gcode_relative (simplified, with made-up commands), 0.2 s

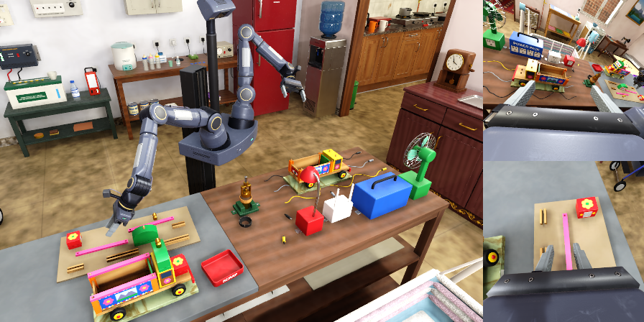R 25 -860 108, -42 -48 -77, -76 65 0, 38. L 368 191 358, 54 -74 -40, -68 -66 31, 110. Base. Camera 923 -1414 995, -41 74 -53, 88 48 0

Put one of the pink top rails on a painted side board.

T1 G91 G1 X-15.8 Y-11.4 Z-23.6
T2 G91 G1 X-0.3 Y0.0 Z0.1
